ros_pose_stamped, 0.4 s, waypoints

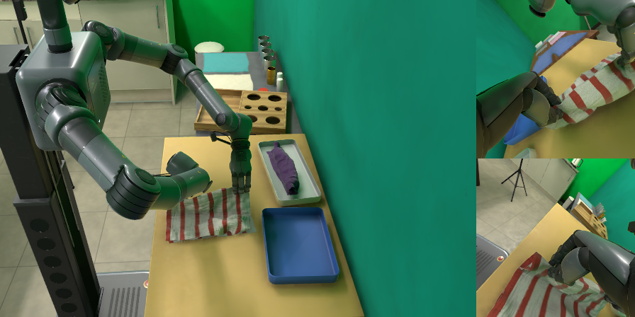R 338 -43 89, 0 -1 -100, 3 100 -1, 0, tips 17 33 123, 24 48 124, 6 46 124, -13 48 121. L 522 -38 92, 0 -18 -98, -1 98 -18, 0, tips 16 -33 123, 24 -48 124, 6 -47 124, -13 -48 121. Base. Camera 425 -1170 1077, 7 80 -60, 100 -8 1
right_pose: {position: {x: 0.3384, y: -0.0428, z: 0.0894}, orientation: {x: -0.017, y: -1.000, z: 0.006, w: 0.000}}
right_gripper: {position: 0.0000}
right_thumb: {thumb_x: 0.0169, thumb_y: 0.0332, thumb_z: 0.1228}
right_index: {index_x: 0.0236, index_y: 0.0480, index_z: 0.1238}
right_middle: {middle_x: 0.0056, middle_y: 0.0465, middle_z: 0.1240}
right_ring: {ring_x: -0.0126, ring_y: 0.0479, ring_z: 0.1208}
left_pose: {position: {x: 0.5219, y: -0.0377, z: 0.0924}, orientation: {x: -0.005, y: 0.996, z: -0.092, w: 0.002}}
left_gripper: {position: 0.0000}
left_thumb: {thumb_x: 0.0164, thumb_y: -0.0330, thumb_z: 0.1228}
left_index: {index_x: 0.0235, index_y: -0.0478, index_z: 0.1240}
left_middle: {middle_x: 0.0056, middle_y: -0.0466, middle_z: 0.1240}
left_ring: {ring_x: -0.0126, ring_y: -0.0476, ring_z: 0.1210}
base: {forward: 0.0000, left: 0.0000, turn_left: 0.000}

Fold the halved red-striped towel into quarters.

right_pose: {position: {x: 0.3391, y: 0.0099, z: 0.0372}, orientation: {x: -0.017, y: -1.000, z: 0.005, w: -0.002}}
right_thumb: {thumb_x: 0.0178, thumb_y: 0.0435, thumb_z: 0.1198}
right_index: {index_x: 0.0235, index_y: 0.0427, index_z: 0.1217}
right_middle: {middle_x: 0.0056, middle_y: 0.0436, middle_z: 0.1225}
right_ring: {ring_x: -0.0130, ring_y: 0.0478, ring_z: 0.1208}
left_pose: {position: {x: 0.5223, y: 0.0157, z: 0.0398}, orientation: {x: -0.005, y: 0.992, z: -0.127, w: 0.002}}
left_thumb: {thumb_x: 0.0176, thumb_y: -0.0433, thumb_z: 0.1200}
left_index: {index_x: 0.0226, index_y: -0.0415, index_z: 0.1214}
left_middle: {middle_x: 0.0056, middle_y: -0.0440, middle_z: 0.1227}
left_ring: {ring_x: -0.0131, ring_y: -0.0482, ring_z: 0.1210}
